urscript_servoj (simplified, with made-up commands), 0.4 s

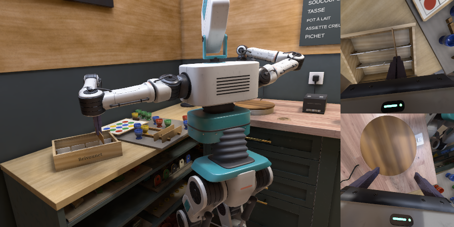R joints 154 79 -132 118 -71 104 -143, 338 -384 213, 0 0 -100, 0 100 0, 128. L joints 116 100 -106 109 -91 100 14, 315 523 105, 0 0 -100, 9 -100 0, 2. Torso joints 327. Base. Camera -813 595 457, 90 -37 -25, -39 -92 -5
right: servoj([2.6933, 1.3735, -2.3083, 2.0524, -1.2308, 1.8130, -2.4978])
right: rq_move(0)
left: servoj([2.0273, 1.7495, -1.8568, 1.8944, -1.5900, 1.7517, 0.2477])
left: rq_move(251)
set_torso([0.327])
set_base([0.000, 0.000, 0.0000])

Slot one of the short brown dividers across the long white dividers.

right: servoj([2.6930, 1.3726, -2.3084, 2.0521, -1.2305, 1.8124, -2.4976])
left: servoj([1.9669, 1.7623, -1.9087, 1.9009, -1.6196, 1.6427, 0.2419])
left: rq_move(255)
